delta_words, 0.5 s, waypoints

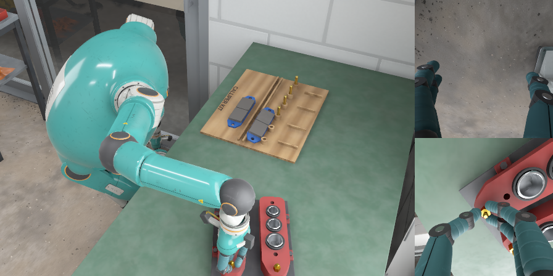R 51 890 542, -1 100 0, 55 1 84, 5, tips 0 -12 146, 12 10 147, -12 10 147. L -261 1595 1588, 0 100 0, 10 0 -100, 126, tips 0 75 145, 12 -74 147, -12 -74 147. Base. Camera 1812, 0 68 73, 100 0 0

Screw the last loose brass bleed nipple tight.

R left 2 down 1 away 2 cw 67 close 5t500514494i500489495m500487495 L right 0 B500500500
